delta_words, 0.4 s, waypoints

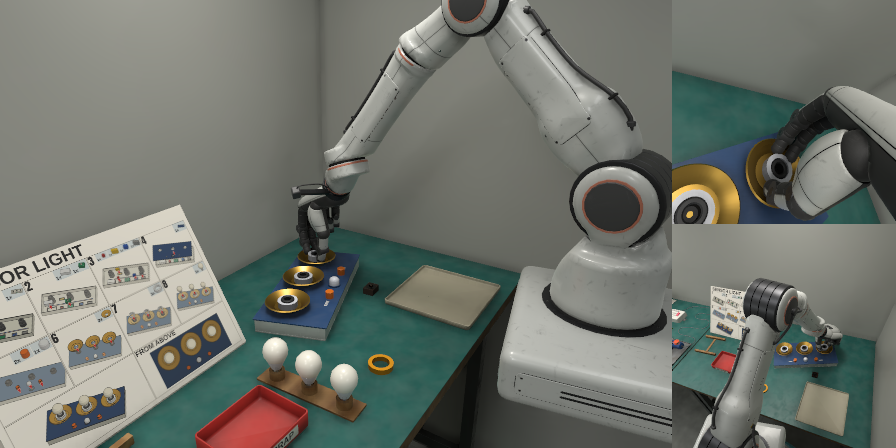R -57 532 1140, 0 100 0, -43 0 90, 35, tips 21 37 176, 34 93 177, 9 93 178, -14 57 92, -30 56 83. Base. Camera 594, 0 37 93, 100 1 0

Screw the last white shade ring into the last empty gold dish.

R left 1 away 3 cw 21 close 16t501517496i499493498m500491497r500500493l501501495 B500500500
